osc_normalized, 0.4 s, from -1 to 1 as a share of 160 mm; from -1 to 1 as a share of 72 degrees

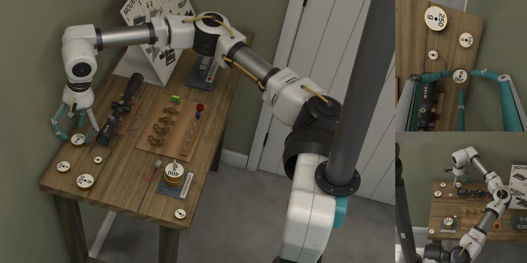R 699 -175 44, 14 0 -99, 94 -31 13, 56, tips 0 -34 200, 29 17 200, -29 17 200. Camera 179 623 1092, 13 -66 -74, -96 -28 8

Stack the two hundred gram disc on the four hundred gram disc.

[0.003, 0.002, -0.073, 0.000, 0.000, 0.000, 0.36, 0.000, 0.011, -0.003, -0.007, -0.004, 0.000, 0.005, -0.008, -0.001]
